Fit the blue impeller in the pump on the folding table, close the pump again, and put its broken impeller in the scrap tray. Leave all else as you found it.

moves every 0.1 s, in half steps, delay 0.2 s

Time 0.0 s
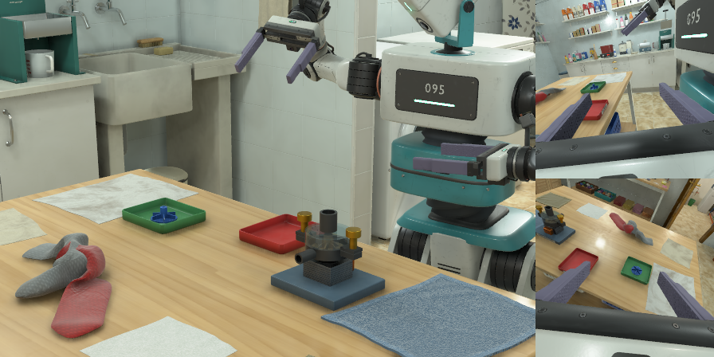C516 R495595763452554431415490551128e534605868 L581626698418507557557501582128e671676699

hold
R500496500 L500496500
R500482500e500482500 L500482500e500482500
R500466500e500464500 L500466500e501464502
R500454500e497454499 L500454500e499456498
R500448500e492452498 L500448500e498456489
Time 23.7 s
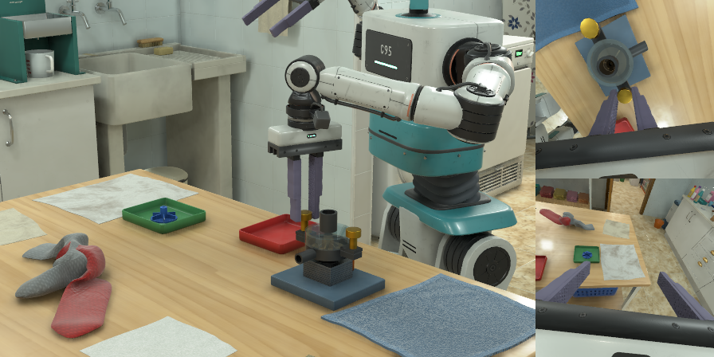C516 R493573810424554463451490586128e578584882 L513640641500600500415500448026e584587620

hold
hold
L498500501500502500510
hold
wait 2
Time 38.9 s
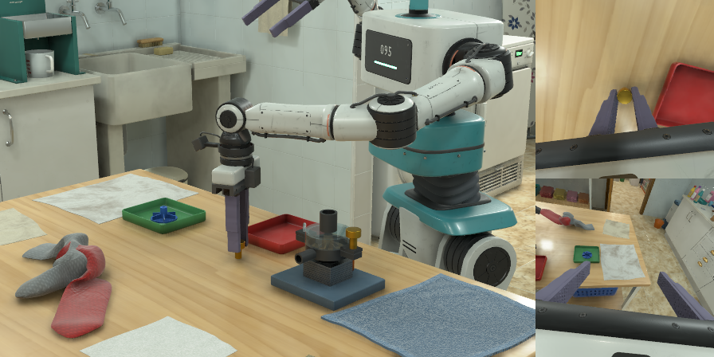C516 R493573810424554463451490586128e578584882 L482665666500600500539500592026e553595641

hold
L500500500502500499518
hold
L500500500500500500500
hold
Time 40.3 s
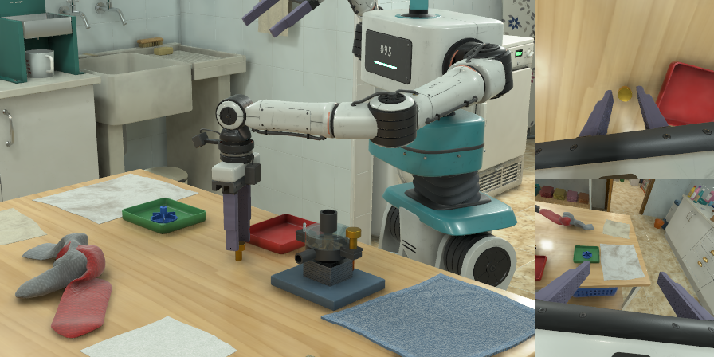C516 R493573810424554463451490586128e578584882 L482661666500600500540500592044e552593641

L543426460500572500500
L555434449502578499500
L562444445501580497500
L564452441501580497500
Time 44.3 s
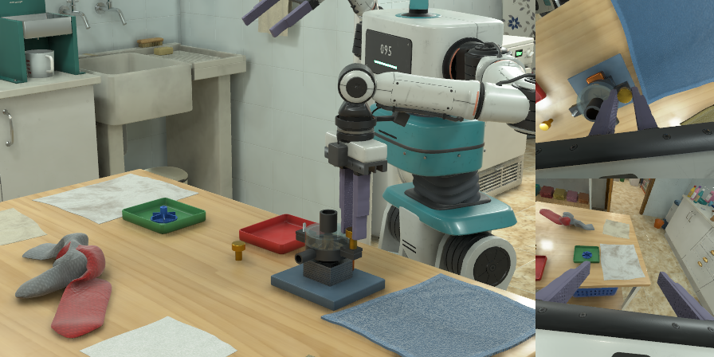C516 R493573810424554463451490586128e578584882 L533640619500600500553500415026e608583616

L500500500500388500500
L500500500500382500500
L500500500500380500500
L500500500500382500500e502496499
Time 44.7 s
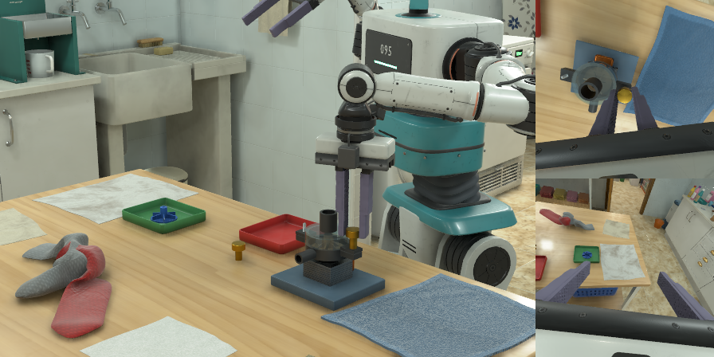C516 R493573810424554463451490586128e578584882 L533640619500600500595500469026e608583616

L500500500500382500500
L500500500500380500500
L500500500500380500500
L500500500499382498500
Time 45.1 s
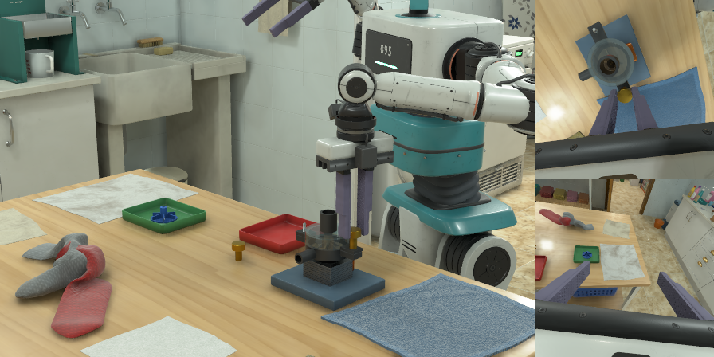C516 R493573810424554463451490586128e578584882 L533640619500600500584500555026e608583616

L500500500499382498500
L500500500500380500500e502494499
L500500500498380501500
L500500500498380501500
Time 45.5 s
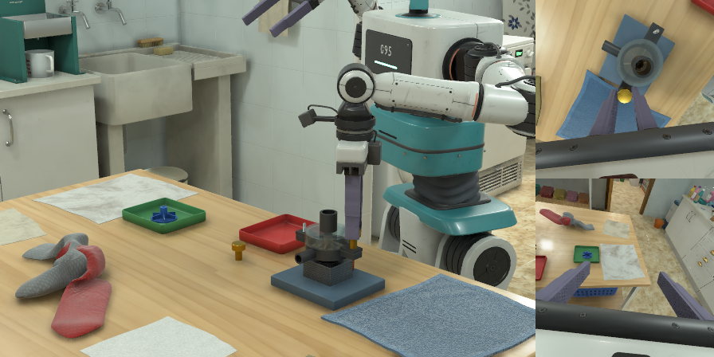C516 R493573810424554463451490586128e578584882 L533640619500600500510500599026e608584616

L500500500500382500500
L500500500499382498500
L500500500499380498500
L500500500499380498500
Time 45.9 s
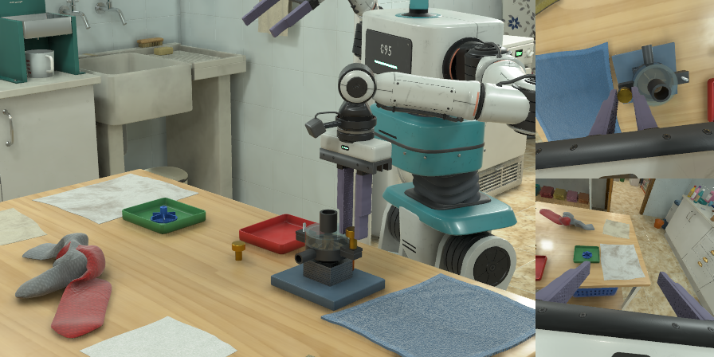C516 R493573810424554463451490586128e578584882 L533640619500600500429500570026e608583616

L500500500499382498500e499494498
L500498500499382498500
L500498500499382498500
L500498500499394498500
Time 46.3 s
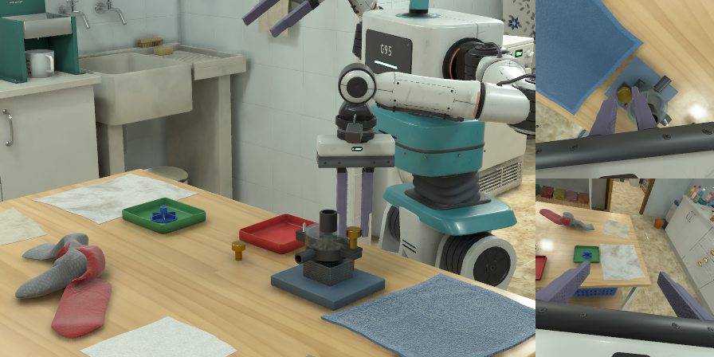C516 R493573810424554463451490586128e578584882 L533640619500600500401500489026e608583616

L500498500500412500500
L500498500500448500500
L500500500500480500500
hold
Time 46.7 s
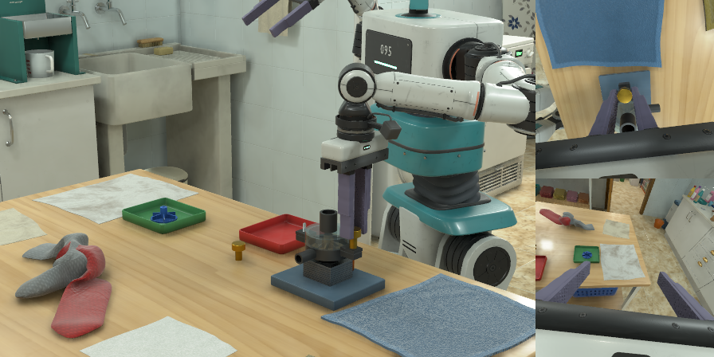C516 R493573810424554463451490586128e578584882 L533640619500600500433500426026e608583616

hold
L500500500500502500510
hold
hold
hold
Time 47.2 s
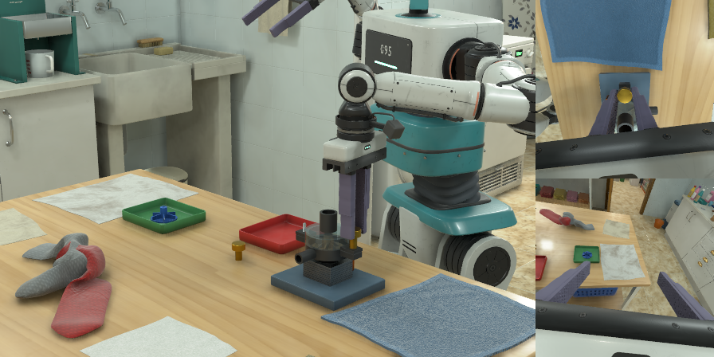C516 R493573810424554463451490586128e578584882 L533640619500600500435500424026e608583616

hold
hold
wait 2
L500500500500506500500
L500500500500536500500
